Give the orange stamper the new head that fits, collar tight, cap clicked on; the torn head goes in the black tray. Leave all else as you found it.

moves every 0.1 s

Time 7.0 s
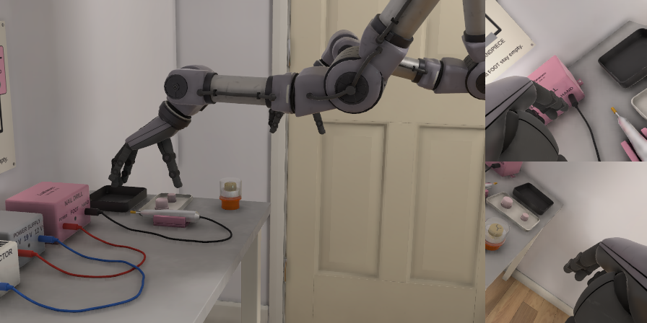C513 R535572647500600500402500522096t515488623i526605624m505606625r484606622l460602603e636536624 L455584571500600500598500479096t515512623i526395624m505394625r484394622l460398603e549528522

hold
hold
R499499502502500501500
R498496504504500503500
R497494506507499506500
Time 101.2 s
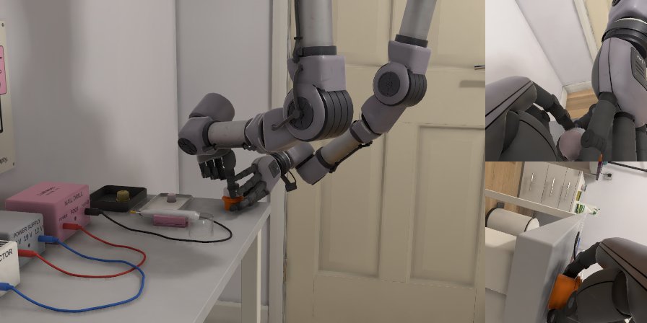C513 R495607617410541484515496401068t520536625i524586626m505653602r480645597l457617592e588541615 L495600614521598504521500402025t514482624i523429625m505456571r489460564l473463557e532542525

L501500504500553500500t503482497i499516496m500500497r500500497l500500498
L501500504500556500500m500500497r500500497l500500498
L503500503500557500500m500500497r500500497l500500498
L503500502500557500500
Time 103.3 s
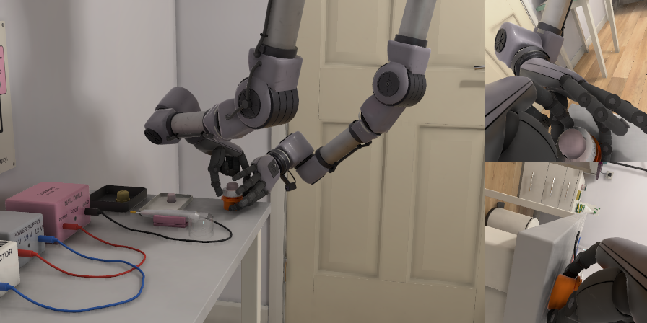C513 R495607617410541485515496401068t520536625i524586626m505653602r480645597l457616592e587541615 L495600615514598484427500432033t514486624i523422626m505455563r488458556l473461552e514541546

L498500497500441500500t501499500m500500506r500501505l500501505
L499500496501441501500m500500506r500501506l500501505
L499500496501442501500m500500506r500501505
L500500496501452501500m500501505l500500502
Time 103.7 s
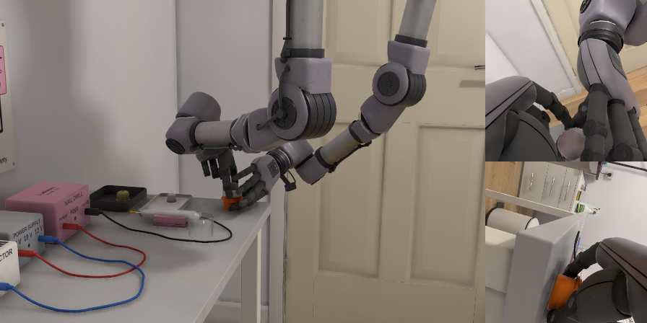C513 R495607617410541485515496401068t520536625i524586626m505653602r480645597l457616592e587541615 L495600614521598500505499400032t514485624i523422626m505456571r489460564l473462558e529542526

L500499498501464501500r500500502
L500499500501480501500l500500501
L501500500t502500500r500500501
hold
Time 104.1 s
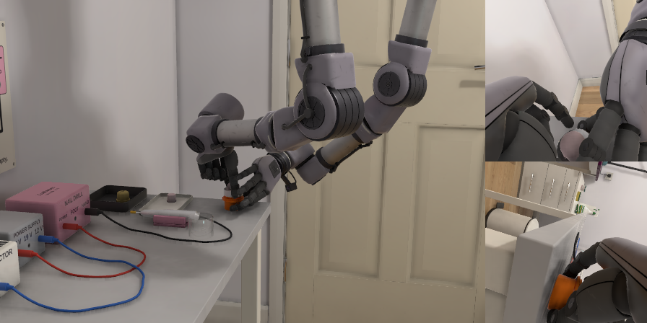C513 R495607617410540484516496401068t520536625i524586626m505653602r480645597l457618591e588541616 L495600614520598508538500407031t513485624i523422626m505456574r489460566l473462559e538541522

Lt503501501
Lt503500501i500502500
L501501500t502500500i500505500
L501501500500501500500
Li499505500
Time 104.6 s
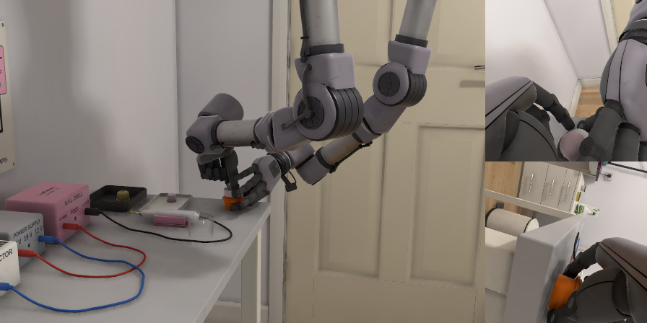C513 R495607617410540484516496401068t520536625i524586626m505653602r480645597l457618591e588541616 L495600614520598508537500407029t514485624i523426626m505456574r489460566l473462559e537541522

Lt501497500i500502500
L501501500500502501500t502492499i500506498m500500499r500500498l500500499
L501501501500505501500t502486498i499511497m500500497r500500497l500500497
L500500501500515501500t502483497i499514496r500500497
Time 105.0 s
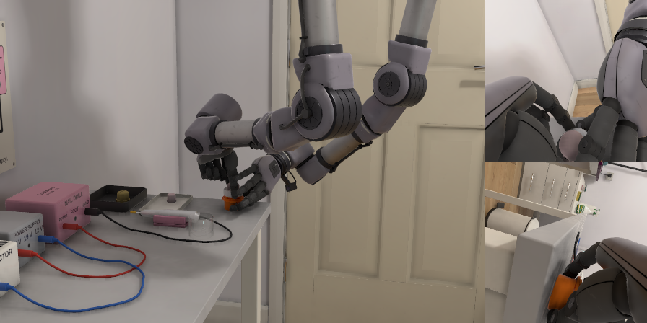C513 R495607617410541484515496401068t520536625i524586626m505653602r480645597l457617591e588541615 L495600614520598507530500405025t514482624i523430625m505456572r489460564l473462557e537541523

L500500502500528500500m500500497r500500497l500500498
L500500503500542500500t503482497i499515496m500500497r500500497l500500498
L501500504500553500500t503483497m500500497r500500497l500500498
L501500504500557500500m500500497r500500497l500500498
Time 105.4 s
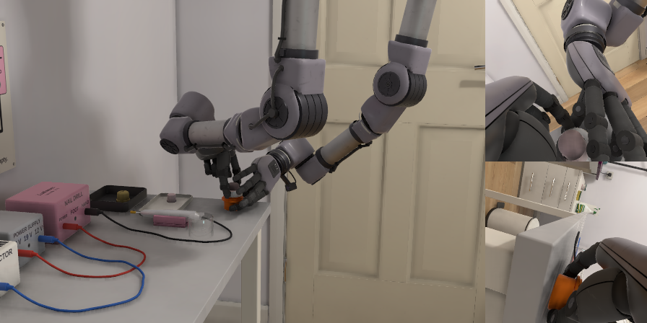C513 R495607617410541485515496401068t520536625i524586626m505653602r480645597l457616592e588541615 L495600614520598495477500403024t513481624i523430625m505456568r489460560l473462555e524543531

L502500503500558500500m500500497r500499497l500499498
L503500503499559500500
L503500502499557499500i499516496m500500497r500499498l500499498
L503500501499548499500
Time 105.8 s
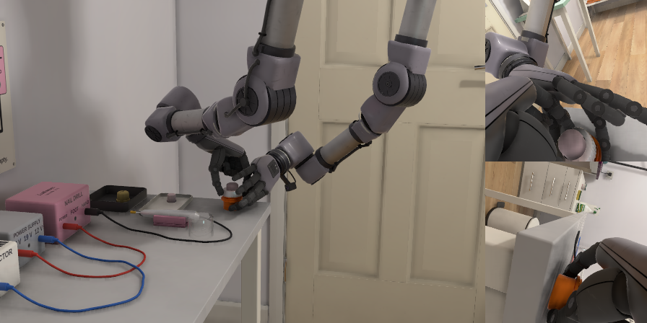C513 R495607617410541485515496401068t520536625i524586626m505653602r480645597l457616592e587541615 L496600615508598482408500461024t514481624i523429625m505456564r488459557l473461552e512540552

L502500500499535500500
L502500500499521500500m500499499r500498499l500499499
hold
L500500499
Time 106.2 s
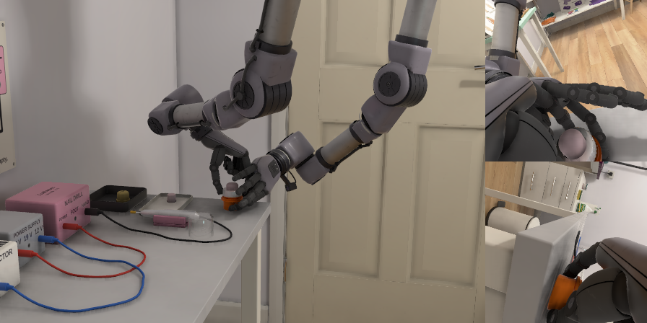C513 R495607617410541485514497401068t520536625i524585626m505653602r480645597l457616592e588541615 L496600615504598480401501485024t514481624i523429625m505455563r488457556l472460551e511538561

hold
Lt501488498i499512497
L500500499500499501500t501496499i500504499
Lt500501500i500499500
hold
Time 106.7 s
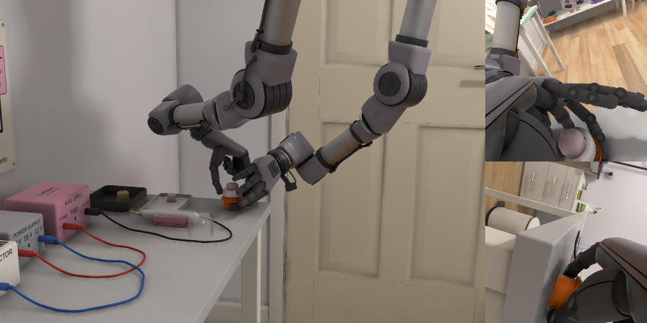C513 R495607617410541485514496401068t520536625i524586626m505653602r480645597l457616592e588541615 L496600615503598479401500484026t514482624i523428625m505455563r488457556l472460551e511538560

L500500500501498500500t500501500
L499500500501486500500t500501500i500499500
L498500500500472500500t500503500i500497500
L498500499500458501500t500503500i500497500
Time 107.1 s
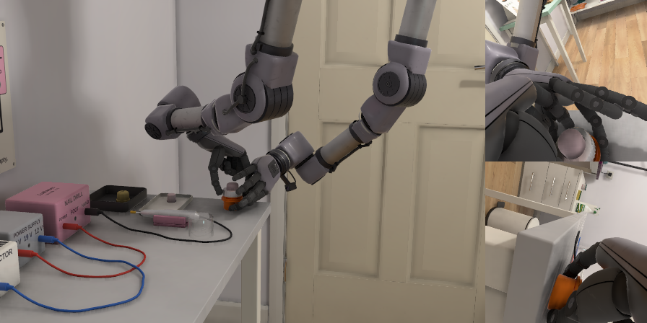C513 R495607617410541485515496401068t520536625i524586626m505653602r480645597l457616592e587541615 L496600615509598481410500457029t514484624i523425625m505455563r488457556l472460551e511539556

L497501498500447501500m500500501
L498501496500442500500t501501500i500498500m500501505r500502505l500501504
L498500496501441500500m500500506r500501505l501502505
L498500497501441500500m500500506r500501505l501502506
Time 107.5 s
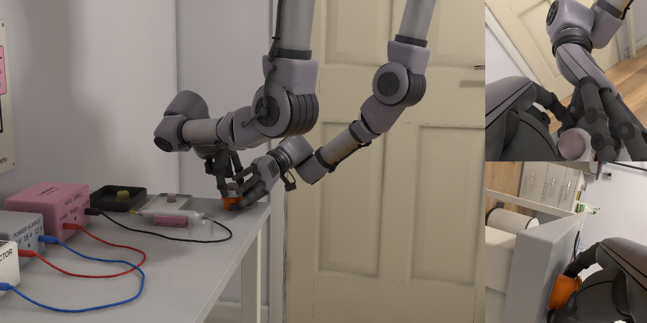C513 R495607617410541485515496401068t520536625i524586626m505653602r480645597l457616592e587541615 L495600615520598493474499404032t514486624i523423625m505456568r488458560l473462555e521543535

L499500496501442500500m500500506r500501505l500501504
L500500497501452501500r500501505l500500503
L501500498501464501500r500501504
L500500499501480501500m500500501
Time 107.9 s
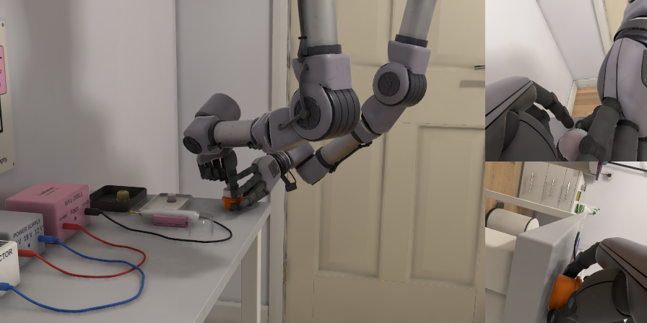C513 R495607617410541484515496401068t520536625i524586626m505653602r480645597l457618591e588541615 L495600614520598508536500407031t513485624i523423625m505456573r489460566l473462559e536541523

hold
Lt503500501
hold
Lt503498500i500501500
Lt502495500i500505500
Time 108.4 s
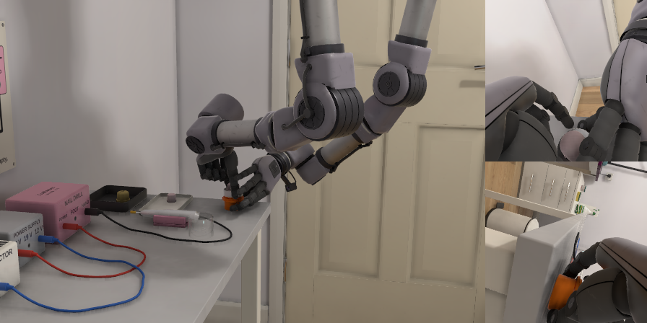C513 R495607617410540484516496401068t520536625i524586626m505653602r480645597l457618591e588541616 L495600614520598508538500407030t514485624i523423625m505456574r489460566l473462559e538541522

L501501500500501501500t501500500
Li499504500
Lt502498500i500501500
L501501501499502500500t502492499i500505499m500500499r500500499l500500499
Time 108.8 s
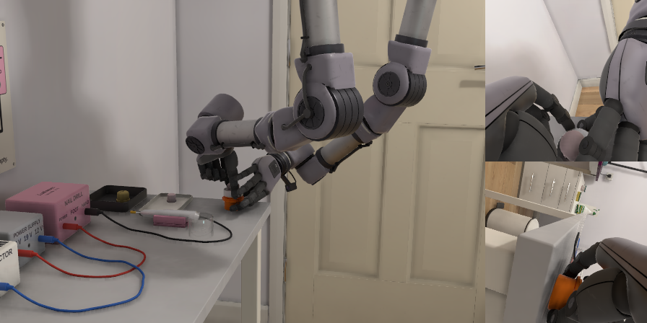C513 R495607617410540484516496401068t520536625i524586626m505653602r480645597l457618591e588541616 L495600614520598508536500407027t514484624i523428625m505456574r489460566l473462559e538541522

L501501501499506500500t502485498i499511498m500500497r500500497l500500497
L500500501500516501500t502482497i499514497
L500500502500527501500m500500497r500500497l500500498
L501501503500541500500i499514497m500500497r500500497l500500498
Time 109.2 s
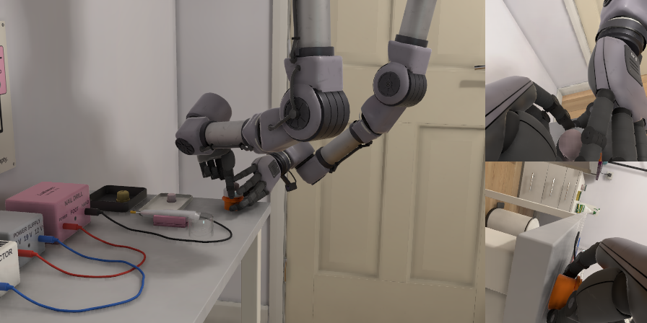C513 R495607617410541485515496401068t520536625i524586626m505653602r480645597l457616592e588541615 L495600614520598501506500400024t513481624i523429625m505456570r489460562l473462556e532542525

L501501504500552500500t503490499i499509498m500500497r500500497l500500498
L501500504500556499500t504489499i499511498m500500497r500500497l500500498
L502500503500559499500t503487498i499512497m500500497r500499497l500499498
L503501502499559500500t502484497i499514496m500500497r500499497l500499498
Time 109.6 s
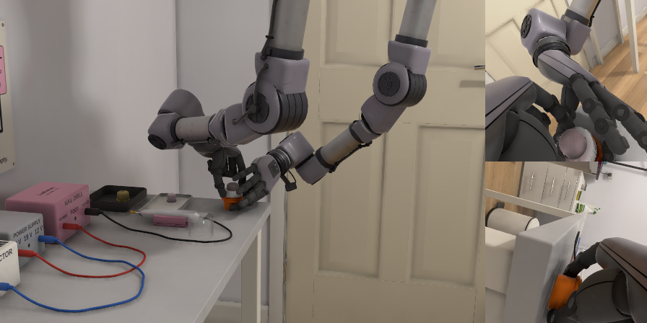C513 R495607617410541485515496401068t520536625i524586626m505653602r480645597l457616592e588541615 L495600615516598488439500421024t514481624i523429625m505456566r488459559l473462554e516542541

L504501501499557500500t502483497i499516496m500500497l500499498
L503500501499548499500t502482497i498517496r500499498l500499498
L502500500499536499500m500499498
L501500499499520500500r500499499l500499499
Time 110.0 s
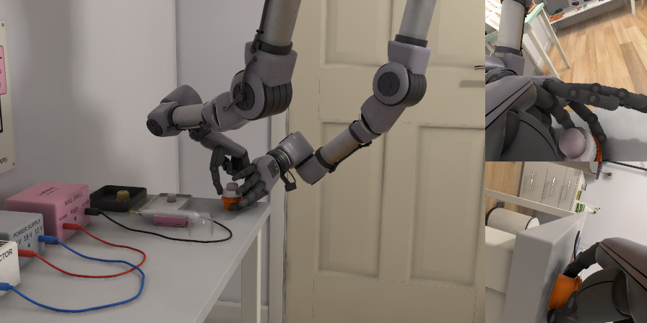C513 R495607617410541485515496401068t520536625i524586626m505653602r480645597l457616592e587541615 L496600615505598481402501479024t513480624i523428626m505456563r488458556l472461551e511538559

Lt503487498i499514497r500499499
Lt503490498i499511497
hold
Lt502492499i499509498
Lt501497500i500503500
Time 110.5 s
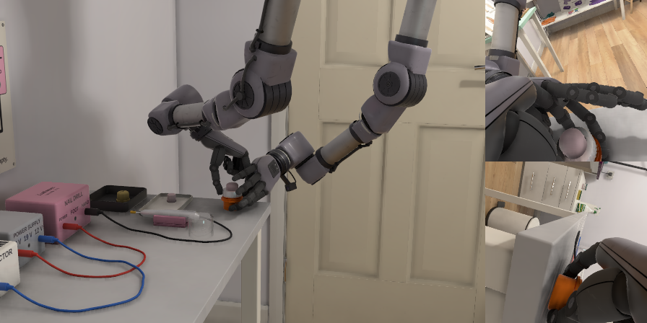C513 R495607617410541485515496401068t520536625i524586626m505653602r480645597l457616592e588541615 L496600615504598480401501485025t514481624i523428625m505455563r488457555l472460551e511538560

L500501500500498501500t499500500i500499500
hold
L500500500500497500500t500501500i500499500
L500500500500487500500
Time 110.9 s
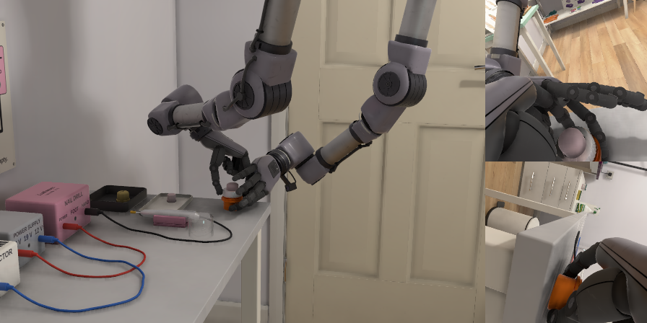C513 R495607617410541485515496401068t520536625i524586626m505653602r480645597l457616592e588541615 L496600615504598479402500482027t513482624i523426626m505455563r488457555l472460551e511538560

L499500499500473500500t501503500i500497500
L498501498500458501500t501505500i500495500m500501503r500501503l500501502
L497501498500446501500t501503500m500501506r500503506l500501504
L497500497501442500500t501501500i500498500m500500506r500503507l500501504
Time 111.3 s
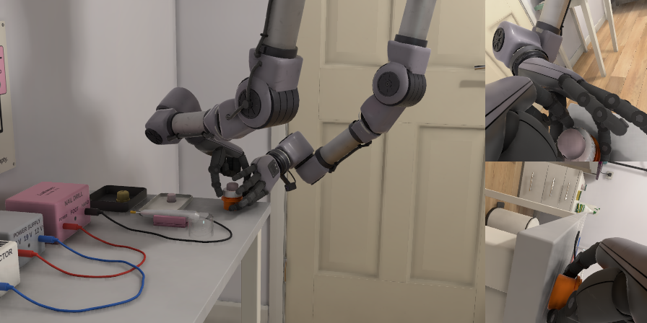C513 R495607617410541485515496401068t520536625i524586626m505653602r480645597l457616592e587541615 L496601615514598484427499432032t514486624i523422626m505456566r488459558l472461553e514541546

L497500496501440500500m500500506r500501506l500501505
L498500496501440500500i500501500m500500505r500500504l500501504
L500500496501441500500m500501504r500500503l500501504
L500500497501452501500
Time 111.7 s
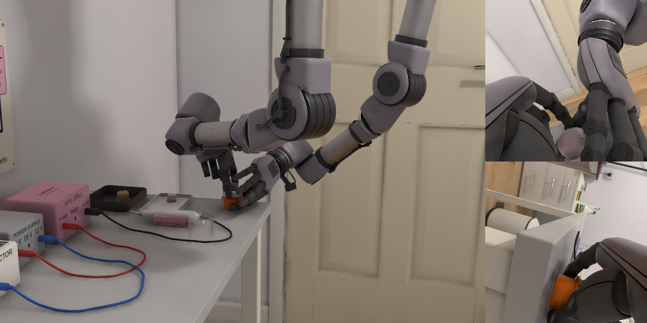C513 R495607617410541485515496401068t520536625i524586626m505653602r480645597l457616592e587541615 L495601614521598498494499400032t514486624i523422626m505456572r489460564l473462558e529542526

L500500498501464501500
L500499500501479501500m500500501
L501500500t502500500
Lt503500500
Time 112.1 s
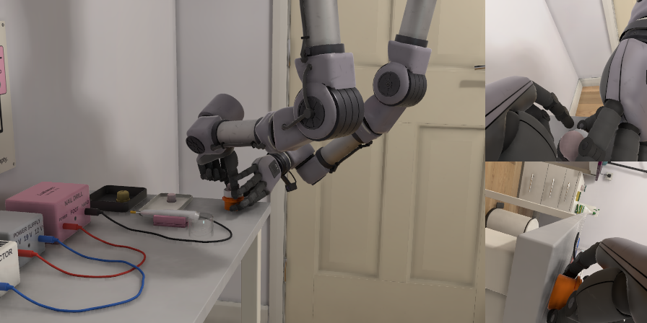C513 R495607617410541484516496401068t520536625i524586626m505653602r480645597l457618591e588541615 L495600614520598508538500407031t513485624i523422626m505457574r489460566l473462560e538541522

hold
Li500503500
Lt502500500i500506500
L501501500500501500500
Lt502498500i500502499
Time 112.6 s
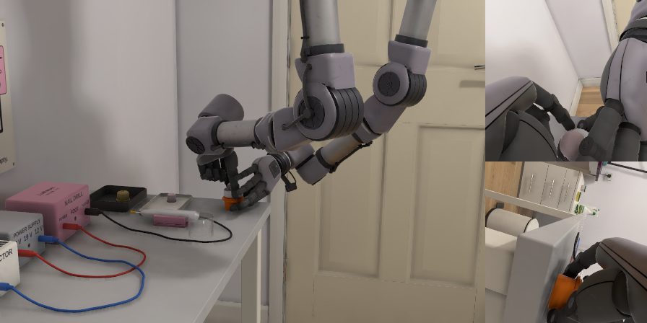C513 R495607617410540484516496401068t520536625i524586626m505653602r480645597l457618591e588541616 L495600614520598508537500407028t514485624i523427626m505457574r489460566l473462560e537541522

L501500500500501501500t502492500i500505499m500500499r500500499l500500499
L501500500500502501500t502486498i499511497m500500497r500500497l500500497
L501500501500505501500t502483497i499515496
L500501502500515500500m500500497r500500497l500500497
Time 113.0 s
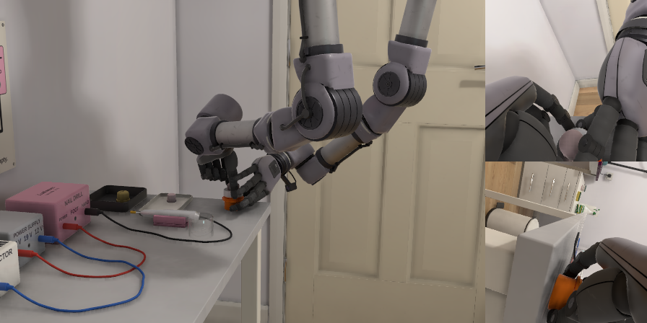C513 R495607617410541484515496401068t520536625i524586626m505653602r480645597l457617591e588541615 L495600614520598507533500406024t513482624i523430625m505457572r489460563l473462557e537541522

L500501503500527500500t503482497i499516496m500500497r500500497
L500500503500540500500t503485498i499513497m500500497l500500498
L501500503500551500500t504483497i499515496m500500497r500500497l500500498
L501501503500556500500i499516496m500500497l500499498
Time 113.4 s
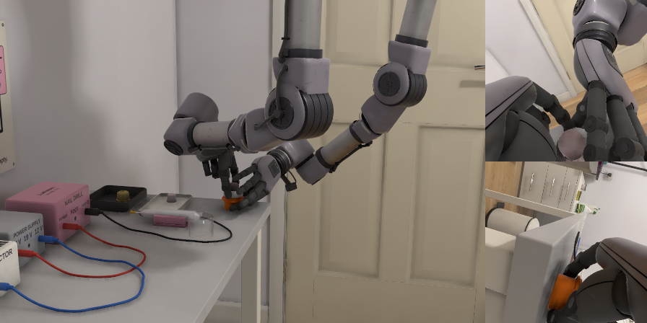C513 R495607617410541485515496401068t520536625i524586626m505653602r480645597l457616592e588541615 L495601614520598496478500403024t513481624i523429625m505457568r489460560l473462554e524543531

L503501503500555500500t503483497m500500497r500499497l500499498
L504500502499556500500m500500497l500499498
L504500502499555500500
L503501501499546499500m500499498r500499499l500499499
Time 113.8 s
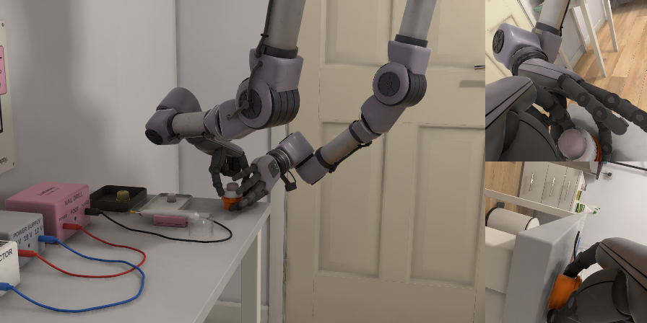C513 R495607617410541485515496401068t520536625i524586626m505653602r480645597l457616592e588541615 L496601615512598484419500441024t514481624i523429625m505457565r488459557l473461552e513540551

L502500500499535499500
L501500500499519500500
Lt503486498i499514497m500499499r500498499l500499499
L500500499499501501500t502488498i499512497
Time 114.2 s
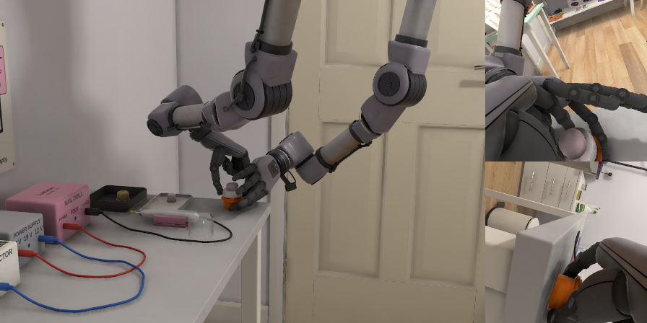C513 R495607617410541485515496401068t520536625i524586626m505653602r480645597l457616592e588541615 L496601615505598480402501480024t514481624i523429625m505456563r488458556l472460551e511538559

Lt502486497i499514496
Lt502484497i499516496
L500501499500500500500t502487498i499513497
L500501500500499500500t501496499i500504499
Lt500501500i500499500
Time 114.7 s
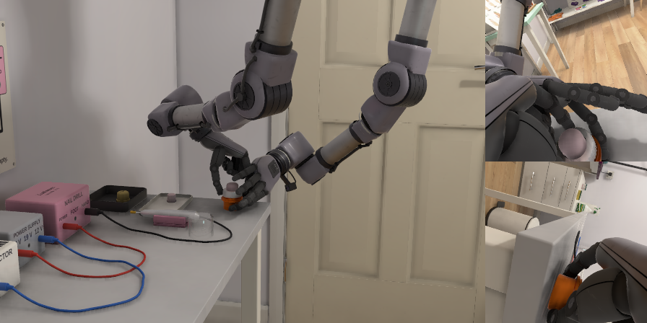C513 R495607617410541485515496401068t520536625i524586626m505653602r480645597l457616592e588541615 L496601615504598480402500479025t514481624i523429625m505455562r488457555l472460551e511538559

L500500499500499500500
L500500499500498500500t500501500i500499500
R500502500500500498500 L499500500500489500500
R500503500501500497500 L498500500500477501500t500503500i500497500
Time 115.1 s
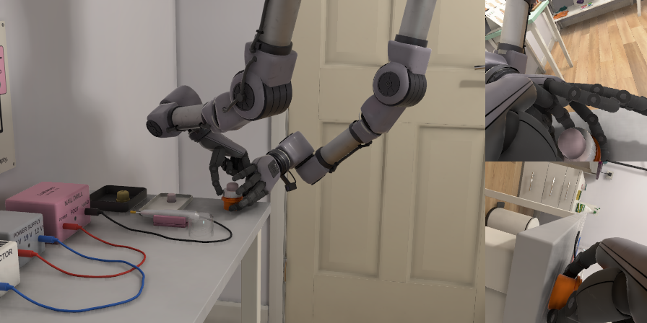C513 R495607617410541485515496401068t520536625i524586626m505653602r480645597l457616592e587541615 L496601615505598480403500476027t513483624i523427625m505455562r488457555l472460551e511539558

L498500499500463501500t500504500i500496500
L498501498501454500500t500503500
L498501497501450500500t501501500i500498500m500501505r500502504l500502503
L498500498501450500500m500501506r500503506l500501504
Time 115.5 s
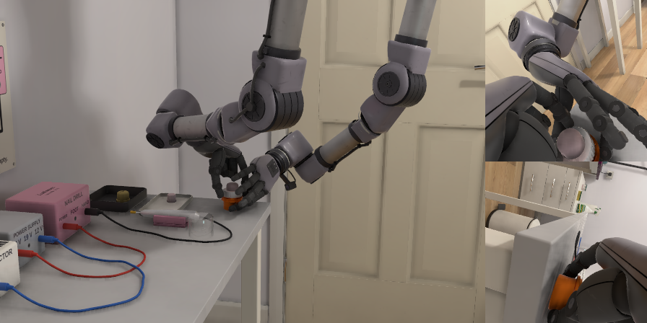C513 R495608617411543485515496401068t519536625i524586626m505653602r480645597l457616592e587541615 L495601615516598487438499421033t514486624i523423626m505455564r488457556l472460551e516542542

L498500498501449500500t501499500m500500506r500503507l500501504
L499500496501451500500m500500506r500501506l500501505
L500500497501459501500m500501505r500500504
L500500498500468501500m500501504l500501503
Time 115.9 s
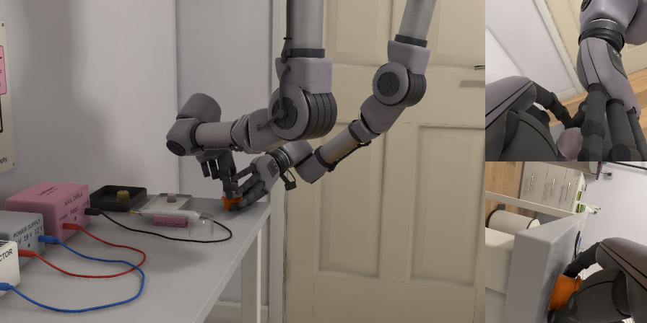C513 R495608617411543485515496401068t519536625i524586626m505653602r480645597l457616592e587541615 L495601614521598500503500400032t515485624i523422626m505456572r489460565l473462558e529542527

L500500499500482501500r500500501
Ll500500501
Ll500500501
hold
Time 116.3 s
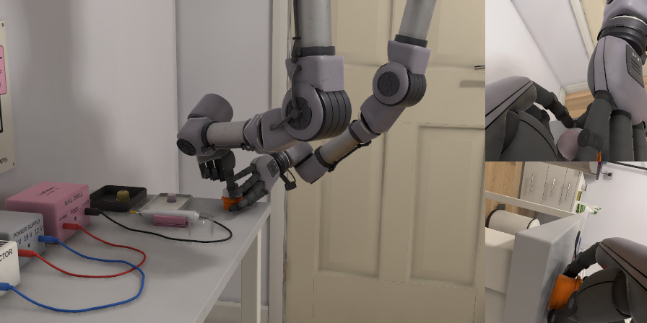C513 R495608617411543485515496401068t519536625i524586626m505653602r480645597l457617592e587541615 L495601614520598504518500402031t514485624i523422626m505457574r489460566l473462560e533542524

L501500500t501500500
hold
L501500500t501500501
hold
hold
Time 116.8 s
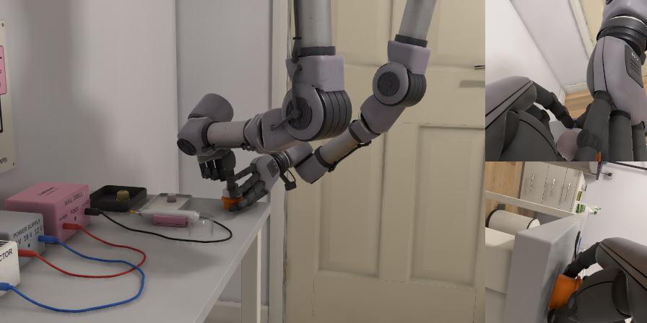C513 R495608617411543485515496401068t519536625i524586626m505653602r480645597l457617592e587541615 L495601614520598504518500402031t515485625i523422626m505457574r489460566l473462560e533542524

L501500500500501500500t501496500i500503500
Lt500493499i499507500
L501500500500501500500t500490499i499510500
Lt500496499i500502499
